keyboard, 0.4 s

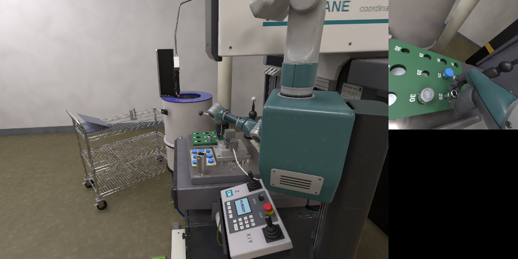R 146 549 1312, 2 100 2, 44 -2 90, 12, tips 16 34 123, 24 61 124, 6 62 125, -10 43 56, -22 41 51. Base. Camera 610, -1 36 93, 100 3 0

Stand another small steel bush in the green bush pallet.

> f14 x12
